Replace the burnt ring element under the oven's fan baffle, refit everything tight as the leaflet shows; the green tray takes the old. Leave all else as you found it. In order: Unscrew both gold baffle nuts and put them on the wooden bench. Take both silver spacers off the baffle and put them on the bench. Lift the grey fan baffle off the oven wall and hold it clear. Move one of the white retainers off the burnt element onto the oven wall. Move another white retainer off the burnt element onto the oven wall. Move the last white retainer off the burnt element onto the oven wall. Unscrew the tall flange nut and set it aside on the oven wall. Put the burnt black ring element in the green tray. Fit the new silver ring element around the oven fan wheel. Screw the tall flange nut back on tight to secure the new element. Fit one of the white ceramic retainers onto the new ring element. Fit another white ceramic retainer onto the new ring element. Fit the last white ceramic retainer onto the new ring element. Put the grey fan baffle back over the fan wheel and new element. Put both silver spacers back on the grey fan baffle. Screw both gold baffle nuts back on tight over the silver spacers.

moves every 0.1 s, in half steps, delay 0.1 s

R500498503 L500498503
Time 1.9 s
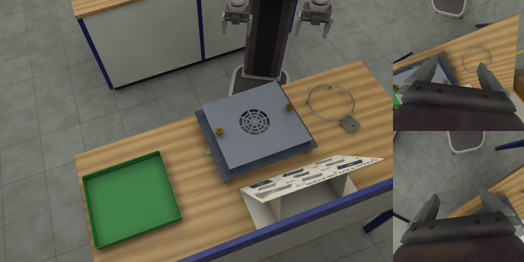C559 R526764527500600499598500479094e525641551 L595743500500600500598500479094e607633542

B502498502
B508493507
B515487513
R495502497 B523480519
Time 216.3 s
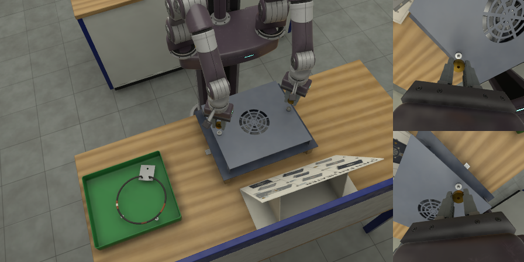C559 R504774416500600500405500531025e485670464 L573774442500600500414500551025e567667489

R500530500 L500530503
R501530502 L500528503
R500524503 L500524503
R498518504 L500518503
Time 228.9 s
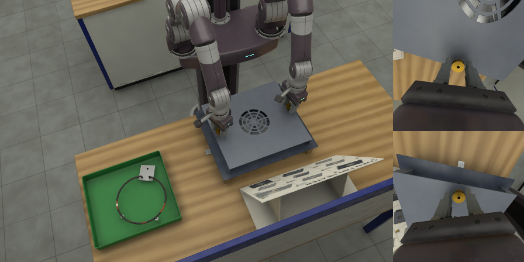C559 R504784416500600501419499558035e487675459 L573784442500600500434500575035e568672484

R498498501499384498500 L500498503500384500500
R500498503502394499500 L498498501500394500500
R500498503502434499500 L498498501499434498500
R498500501500478500500 L500498503499478498500
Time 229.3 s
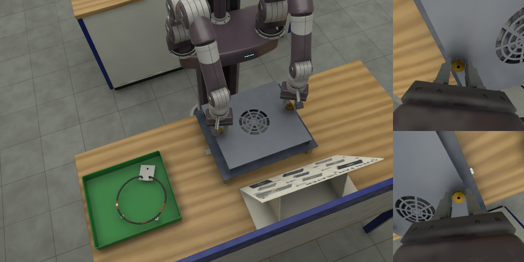C559 R504784416500600501401500489035e487675459 L573784442500600500401500512035e568672484

L500498503
hold
R500498503499510498465 L498498501500508500465
R500498503500550500500 L498498501500550500500
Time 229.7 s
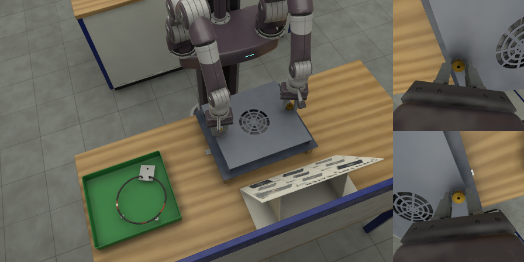C559 R504784416500600500400500490026e487675460 L573784442500600500401500512027e567672484

R500498503500594500500 L498498501500594500500
R500498500498612501500 L498498501501612502500
R500498500498618501500 L498498501500618500500
R500498500498616501500 L498498501500616500500
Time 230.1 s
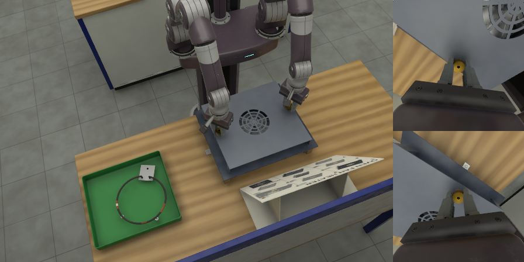C559 R504784416500600500423500564025e487675460 L573784442500600500440501580025e567672484

R500498500498614501500 L498498501501616502500
R500498500498614501500 L497498503501616502500
R500498500500618500500 L497498503501616502500
R500498500500616500500 L497498503501614502500
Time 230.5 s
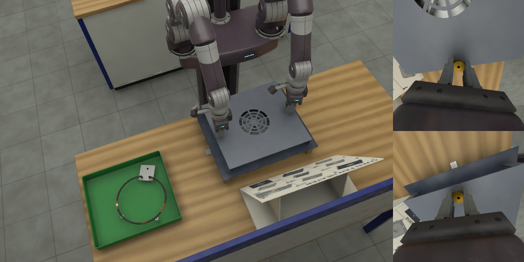C559 R504784416500600500501500600025e487675460 L573784442500600500524500597025e568672484

R500498500498616501500 L498498504501616502500
R500498500498616501500 L498498504501616502500
R500498500498616501500 L498498504500616500500
R500498500498616501500 L498498504500616500500
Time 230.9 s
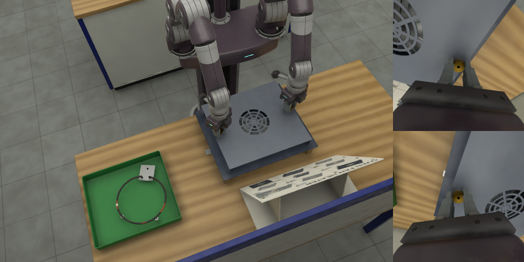C559 R504784416500600500579500561025e487675460 L573784442500600499591500542025e568672484

R500498500498616501500 L498498504500616500500
R500498500498616501500 L498498504500616500500
R500498500498616501500 L498498504500616500500
R500498500498616501500 L498498504500616500500
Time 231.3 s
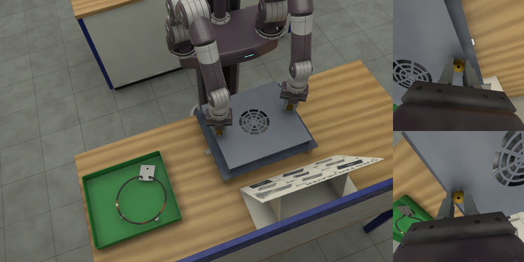C559 R504784416500600500597500477025e487675460 L573784442500600500590500456025e568672484

R500498500498616501500 L500498503500614500500
R500498500500616503500 L500498503500616500500
R500498500500614503500 L500498503500616500500
R500498500500616503500 L500498503500616500500
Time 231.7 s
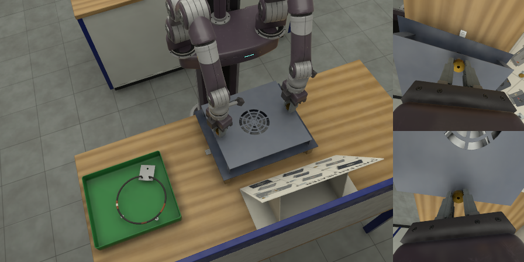C559 R504784416500600500544500410025e487675460 L573784442500600500522500402025e568672484

R500498500498616501500 L500498503500616500500
R500498500498616501500 L500498503500616500500
R500498500498616501500 L500498503500614500500
R500498500498616501500 L500498503500616500500
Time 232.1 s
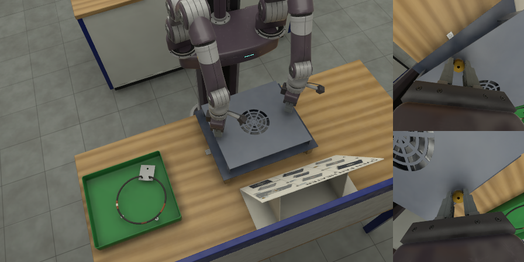C559 R504784416500600500457500410025e487675460 L573784442500600500438500421025e568672484

R500498500498608501500 L500498503500608500500
R500498500498568501500 L500498503500568500500
hold
hold
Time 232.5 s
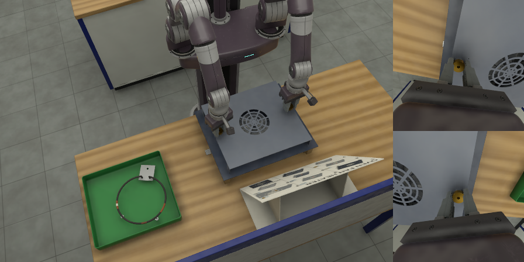C559 R504784416501600500418501443025e487675460 L573784442500600500407500463025e568672484

hold
R500498500500450500510 L498498501500450500510
R500498500500400500500 L498498501500400500500
R500498503500382500500 L498498501500384500500
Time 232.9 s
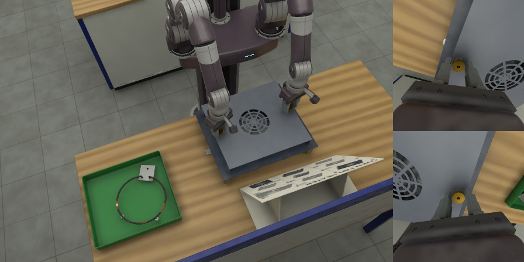C559 R504784416500600500445501417035e487675459 L573784442500600500428500431035e568672484

R500498503500384500500 L500498503500386500500
R498498501500386500500 L500498503500384500500
R498498501500384500500 L500498503502382499500
R500498503502384499500 L500500500502384499500
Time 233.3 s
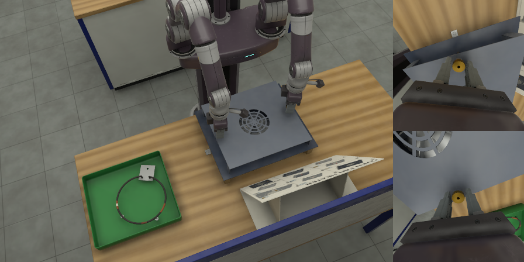C559 R504784416499600500530500405035e487675460 L573784442500600500508500400035e568672484

R500498503502384499500 L500500500500384500500
R498498501502384499500 L498498501500384500500
R498498501502382499500 L500498503500384500500
R500500503499384498500 L500498503500384500500
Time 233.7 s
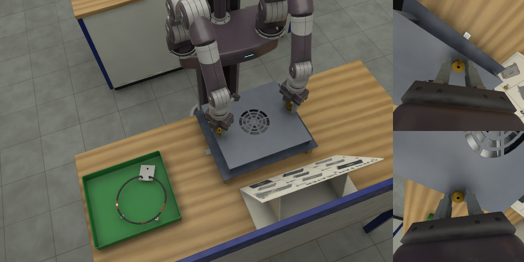C559 R504784416500600500593500464035e487675460 L573784442500600500583500444035e568672483

R500500503499384498500 L500498503500384500500
R498498501500384500500 L498498501502384499500
R498498501500386500500 L498498501502384499500
R498498501502384499500 L498500501500384500500
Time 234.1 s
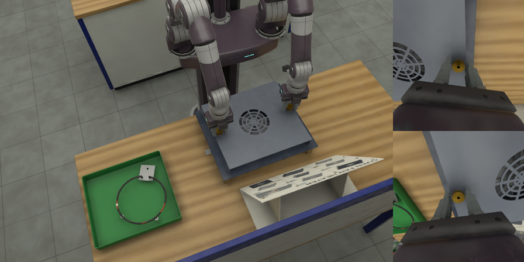C559 R504784416500600499587500549035e487675460 L573784442500600501596500529035e568672483

R500498503502382499500 L500498503499384498500
R500498503500384500500 L500498503500384500500
R500498503500384500500 L498498501500384500500
R500498503500382500500 L498498501500382500500
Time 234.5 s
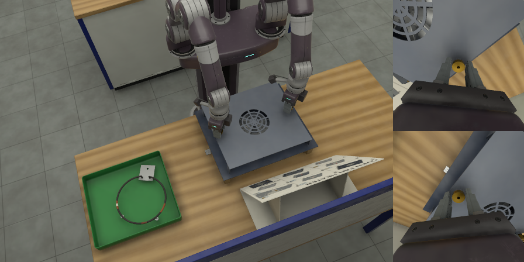C559 R504784416500600500515500599035e487675460 L573784442500600500537500593035e568672483

R500498500500386500500 L500498503499384498500
R498498501500384500500 L500498503499384498500
R500500503499384498500 L498500501500384500500
R500498503500386497500 L498500501500386500500
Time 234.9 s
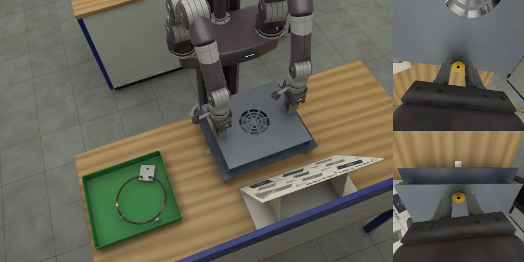C559 R504784416500600500433500574035e487675460 L573784442500600500451500587035e568672483

R498498501502392499500 L500498503499394498500
R498498501500432500500 L500498503499432498500
L498498501500478500500
hold
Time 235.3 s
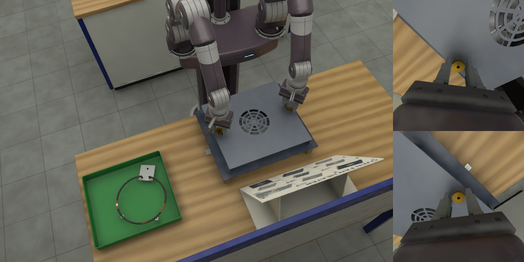C559 R504784416500600500405500531035e487675460 L573784442500600500414500551035e567672484

R498500501500500500500
hold
R501498502
R501498502500510500465 L500498503500508500465
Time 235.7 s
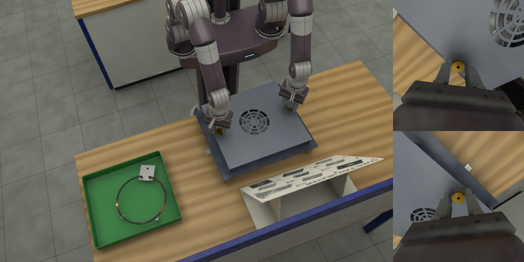C559 R504784416500600500405500531035e487675460 L573784442500600500414500551035e567672483

R500498503500550500500 L500498503500550500500
R500498500498592501500 L501500502500594500500
R500498500498612501500 L500500503500612500500
R500498500498618501500 L500500503500616500500
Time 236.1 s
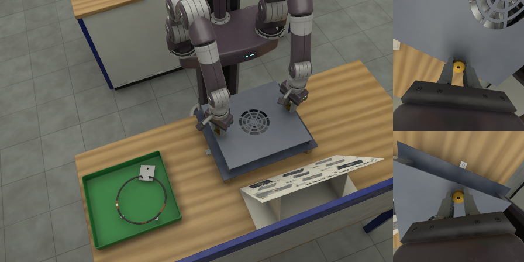C559 R504784416500600500438500578026e487675460 L573784442500600500457500590027e567672483

R500498500498618501500 L500500503500618500500
R500498500498614501500 L500500503501616502500
R500498500498616501500 L500500503501616502500
R500498500498616501500 L500500503500614500500
